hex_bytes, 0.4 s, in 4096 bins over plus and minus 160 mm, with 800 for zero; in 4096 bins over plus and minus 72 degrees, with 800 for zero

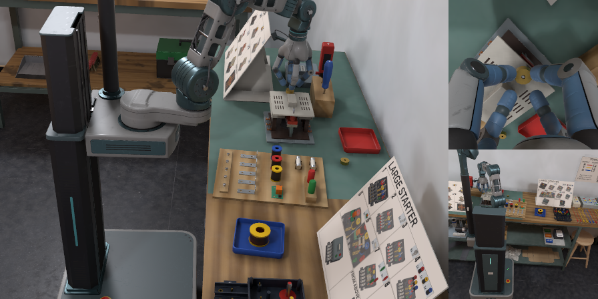R 279 868 1737, 0 100 0, 100 0 1, 32, tips 0 -26 157, 26 0 157, 0 26 157, -26 0 158. Base. Camera 1017, 3 55 83, 100 -6 0

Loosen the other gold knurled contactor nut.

8008049098027FF7D3CC6800800800800800800800800800800800800800800800
